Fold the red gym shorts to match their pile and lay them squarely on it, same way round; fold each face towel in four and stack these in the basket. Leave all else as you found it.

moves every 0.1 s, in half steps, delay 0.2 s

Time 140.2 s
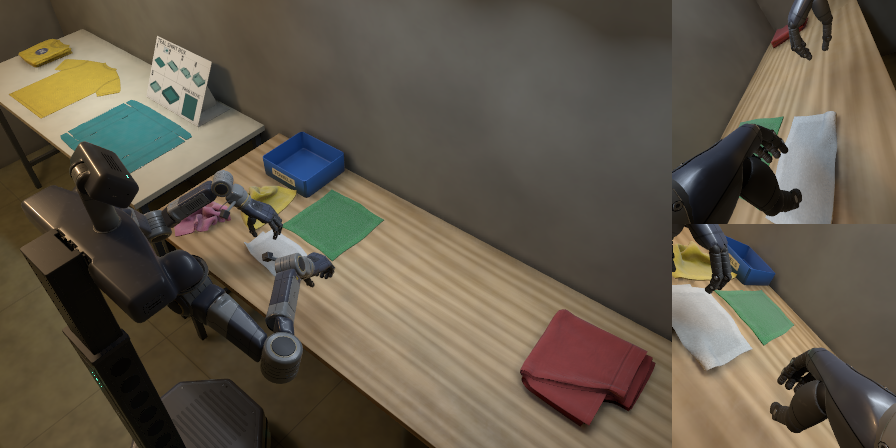C544 R467842545504600508545491589026t515526624i521567625m504568625r487568622l472570609e455788439 L422846599500600500401500513054t515488624i521419625m504419625r487419622l472417609e330833600

hold
L497498501
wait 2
R489498506t500501500i500499500m500499500r500497500l500498500 L494502508499502497500t500498500i500502500m500502500r500502500l500503500
R481498513t500504500i500495500m500495500r500494500l500495500 L490504517499506497500t500490500i500510500m500510500r500510500l500511500
R475500517503500499500l500495500 L488504521500508496500t500488500i500512500m500512500r500512500l500513500
R471500520t500504500i500495500m500495500r500495500l500494500 L489504524498510495500t500489500i500512500m500512500r500513500l500513500
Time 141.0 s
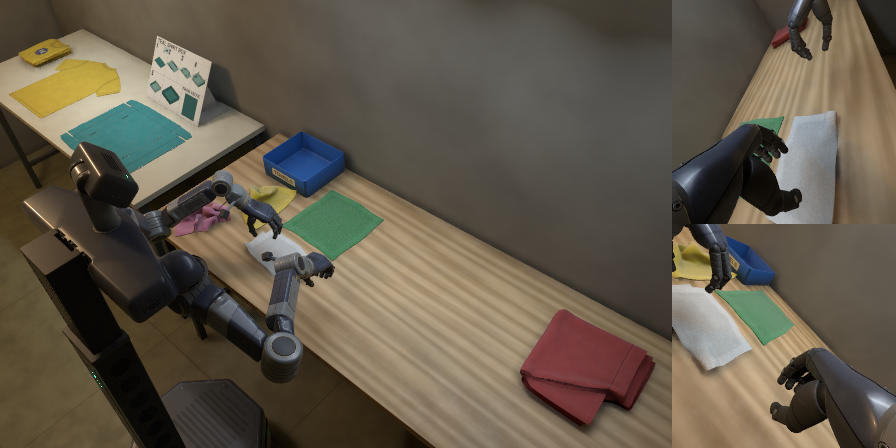C544 R466842546504600508545491589025t515527624i521567625m504567625r487567622l472569609e456789440 L422846601501600500401501514052t515487624i521420625m504420625r487420622l472418609e329833600

R468500523503500499500t500503500i500496500m500496500 L490506526498512495500t500490500i500512500m500512500r500513499l500512500
R468500527t500503500m500497500 L489506530498512495500t500491500i500508500m500510500r500506500l500505500
R465502528503500499500t500501500i501500500m501500500 L487506529496512494500t500491500i500506500m500505500r501506500l500505500
R462502531503500497500t500505499i500497499m500499499e515520540 L487508529497512492500t500496500i500503500m500503500
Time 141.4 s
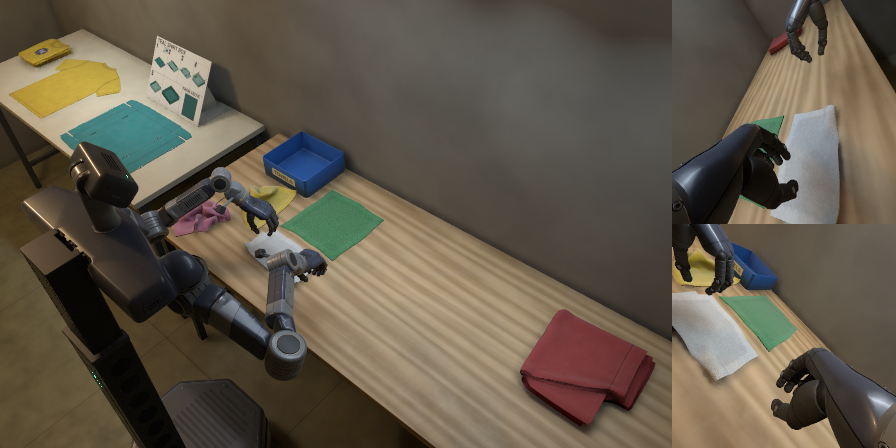C544 R460842551505599510545489588015t515531624i521561625m504561625r487561622l472562609e458794445 L420848606504600498403504522023t515473624i521436626m504435625r487436622l472435609e326833600

R461504533503500497500t500502500i500499500m500499500 L488508532497514492500t500497500i500502500
R460504535t500504499i499497499 L488510532497516492500t500497499i500503499m500503499
R459504539503500497500t500508498i500496499m500497500 L488512532499516493500t500499500i500501500m500501500
R458506540t499498500i500501500m500501500 L487512529497516492500
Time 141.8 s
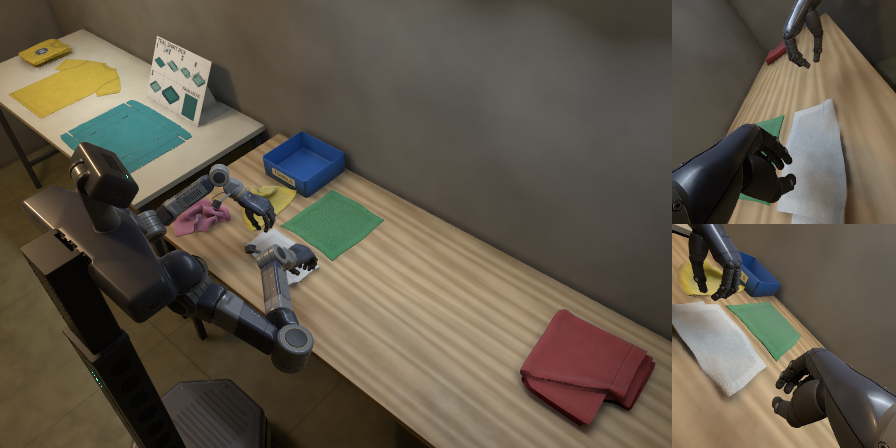C544 R452843559506599512545487588010t516535624i521559625m504560625r487560622l472562609e461799455 L418849613509599495406511532012t515467624i521440626m504440625r488440622l472438609e325833601

R458508540503500497500t500501500i500499500m500499500 L488512527497518492500
R459508543505500498500t500495502i500503501m500501500e505524562 L490512526497518492500
R459510543t500498501e505520563 L491512525497518492500
R458510545503500497500e499524565 L493514521497518492500
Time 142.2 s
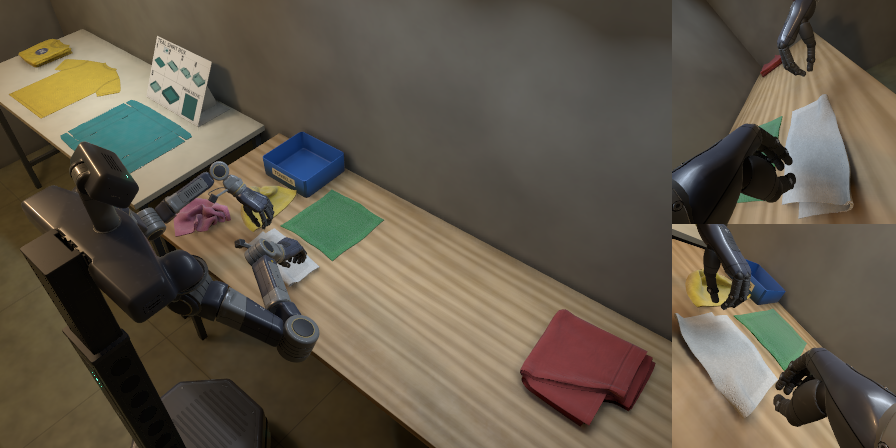C544 R443845568508599515545483588007t515536623i521558625m504559625r487560622l472562609e462806468 L416853620514599491412517544010t515466624i521441626m504441625r488440622l472438609e324831603

R456510544504500495500e495524566 L494514517497518492500
R456510544505500498500e491522564 L494514513497518492500
R458512545505502498500 L496514509497512492500
R461514544506502496500 L499514508496508494500
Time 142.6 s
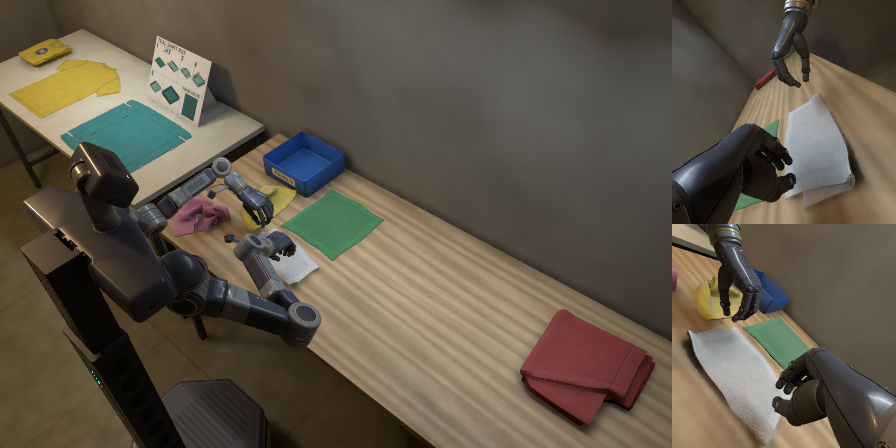C544 R434847578509598517545480587010t515534624i521559625m504559625r487560622l472562609e461811482 L415856624519597486420524555010t515466624i521441626m504441625r488440622l472438609e326829605

R463518545509502495500 L498514505497506497500
R465522544509504495500e476522553 L498514504497504497500
R466524542508504497500e476518553 L500514504497504497500
R468524543508504497500 L500514504499504497500
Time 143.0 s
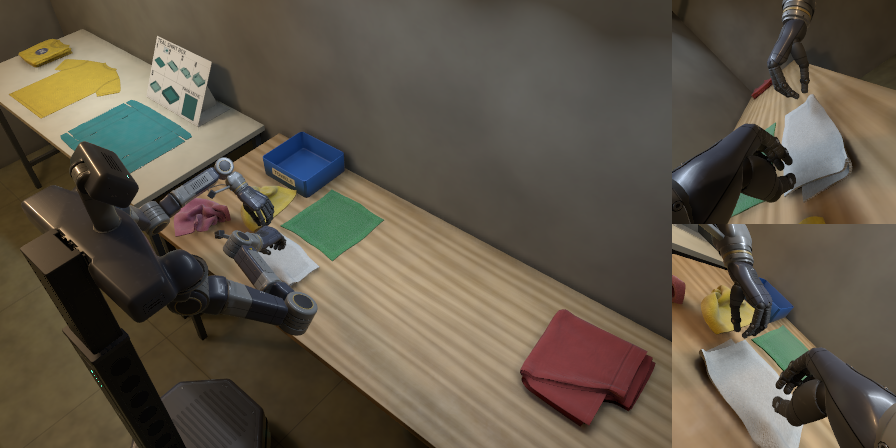C544 R425851589512597522546475585010t515534624i521559625m504559625r487560622l472562609e457816495 L415859626522596482425528559010t515466624i521441626m504441625r488440622l472438609e328828605

R472526542506504496500 L499512502499504497500
R473526541506504496500 L499512502499504497500
R475526537508504497500 L499512502498504499500
R478526534506502496500e476508533 L498510499498502499500
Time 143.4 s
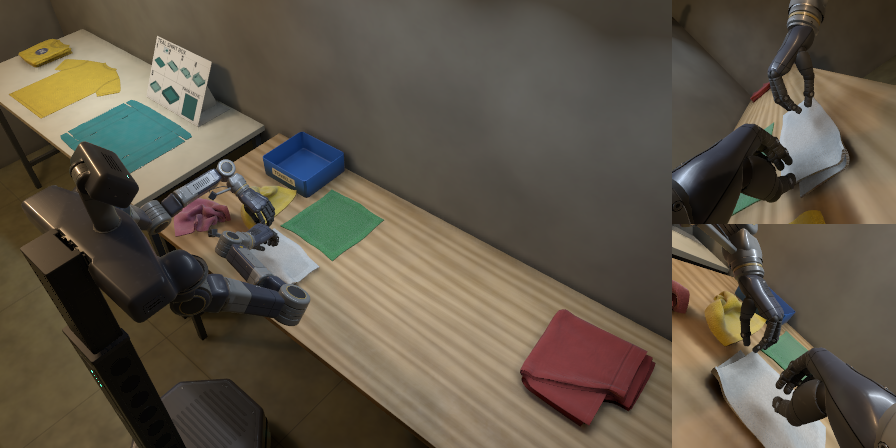C544 R419857599516595526548470582010t515534624i521559625m504559625r487560622l472562609e450821505 L415862627524595480427531561010t515466624i521441626m504441625r488440622l472438609e329827606

R482524531506502496500e479504532 L498510499499502497500
R483520528505502498500 L498510499499502497500
R485518524505502498500 L499508497498502499500
R487514520 L499506497498502499500
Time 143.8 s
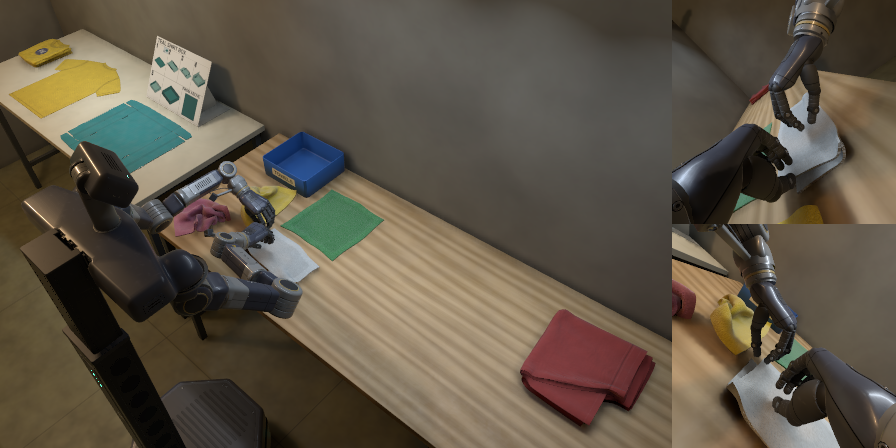C544 R414863607518594530549465580010t515534624i521559625m504559625r487560622l472562609e445823512 L415865628525594478429533563010t515466624i521441626m504441625r488440622l472438609e331827606

R491508511
hold
hold
hold
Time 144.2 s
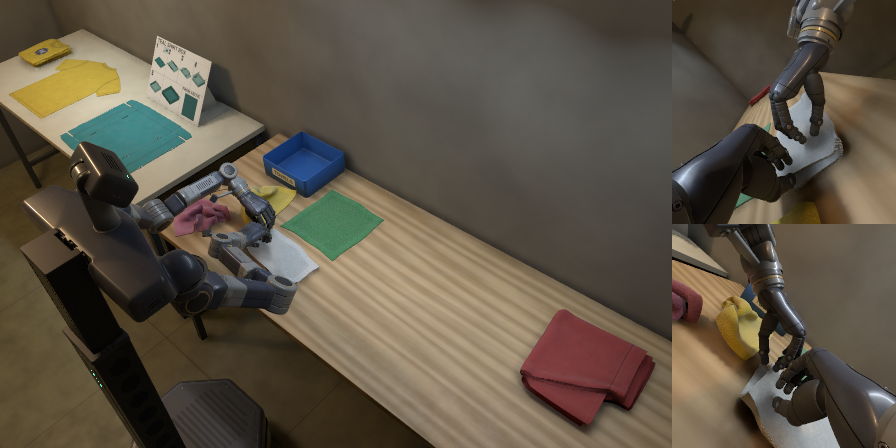C544 R412866611520593531549463579010t515534624i521559625m504559625r487560622l472562609e442824515 L415867628525594477430534563010t515466624i521441626m504441625r488440622l472438609e331827606

hold
hold
R502500496 L502498496
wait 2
R499498497
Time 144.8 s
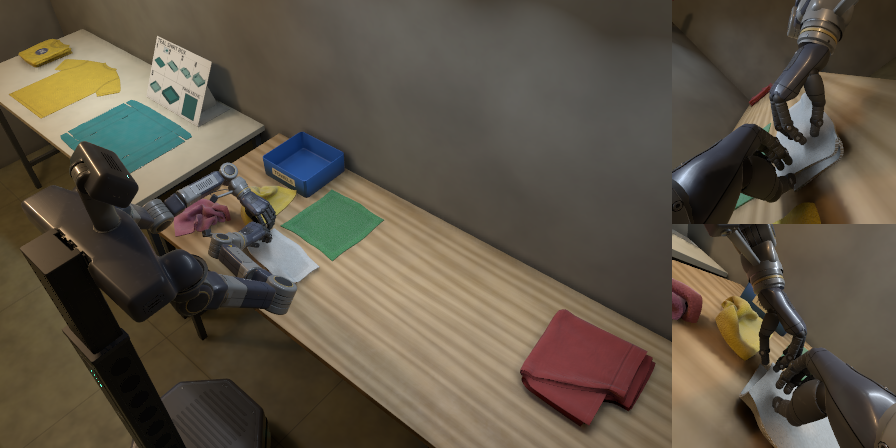C544 R412866611519593531549463579010t515534624i521559625m504559625r487560622l472562609e443824515 L415866628525594477430534563010t515466624i521441626m504441625r488440622l472438609e331827606

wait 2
R501502498 L499502497
R501504498 L499506497
R499508497 L500508496
R498508499 L500510496
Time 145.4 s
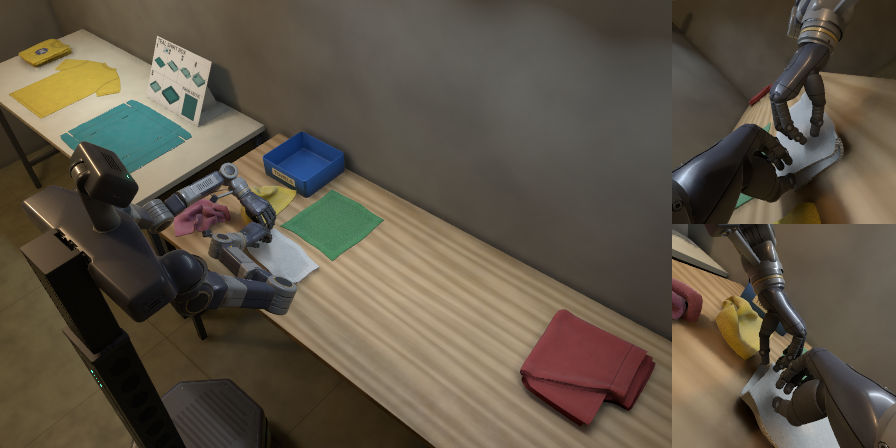C544 R412866611519593531549463579010t515534624i521559625m504559625r487560622l472562609e442824514 L415867628525594477430534563010t515466624i521441626m504441625r488440622l472438609e331827606

R500508500 L500510496
R500508500 L499510497
R501508498 L499508497
R499506497 L499506497
